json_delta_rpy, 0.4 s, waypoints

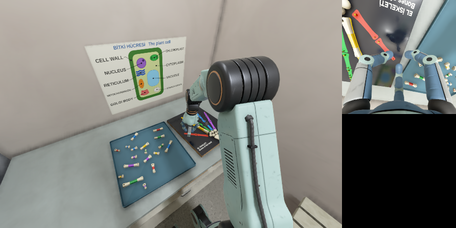R 422 -197 85, -2 2 -100, 20 98 1, 30, tips 0 -24 147, 20 12 147, -20 11 146. Base. Camera 53 165 646, 65 -41 -64, -53 -85 0

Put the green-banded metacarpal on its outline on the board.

{"arm": {"position": {"x": -17.5, "y": 111.2, "z": 0.6}, "rotation": {"roll": 0.2, "pitch": -0.5, "yaw": -25.5}, "grip": 0.22, "index": {"index_x": 0.3, "index_y": 0.4, "index_z": -0.1}, "middle": {"middle_x": 0.0, "middle_y": 0.1, "middle_z": 0.8}}, "base": {"forward": -0.6, "left": -0.1, "turn_left": 0.0}}
